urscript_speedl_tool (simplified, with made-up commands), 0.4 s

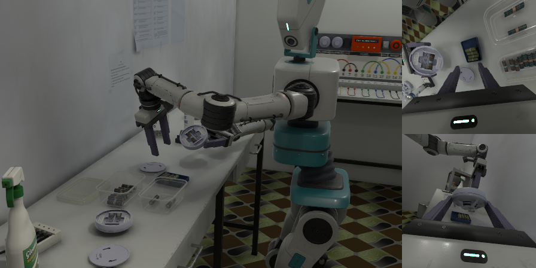R -14 524 1604, -58 -14 -80, -78 -17 60, 102. L -127 516 1491, 14 94 31, -54 34 -77, 57. Base. Camera 648, 0 30 95, 100 -2 0

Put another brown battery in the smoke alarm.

right: speedl(in_tool([0.000, 0.000, 0.000, 0.00, 0.00, 0.00]), a=5)
right: rq_move(72)
left: speedl(in_tool([-0.040, 0.176, 0.011, -0.38, 0.24, 1.60]), a=5)
left: rq_move(142)
set_base([0.000, 0.000, 0.000])
